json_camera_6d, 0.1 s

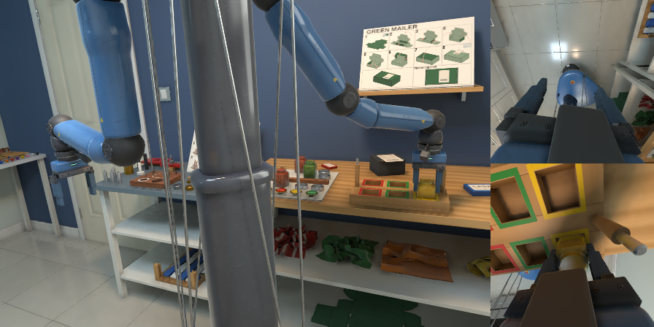R 607 81 1133, 7 96 26, 90 5 -43, 55. L -536 104 1077, 7 96 26, 61 -25 75, 94. Base. Camera 1284, -7 -96 -26
{"right": {"position": [0.607, 0.081, 1.133], "rotation": [0.423, -0.267, 0.866, 0.903, 0.053, -0.425], "gripper": 0.055}, "left": {"position": [-0.536, 0.104, 1.077], "rotation": [-0.787, -0.103, 0.608, 0.612, -0.248, 0.751], "gripper": 0.094}, "base": [0.000, 0.000, 0.000]}

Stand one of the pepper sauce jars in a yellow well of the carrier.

{"right": {"position": [0.608, 0.086, 1.135], "rotation": [0.423, -0.267, 0.866, 0.903, 0.052, -0.426], "gripper": 0.050}, "left": {"position": [-0.536, 0.104, 1.077], "rotation": [-0.787, -0.103, 0.608, 0.612, -0.248, 0.751], "gripper": 0.094}, "base": [0.000, 0.000, 0.000]}
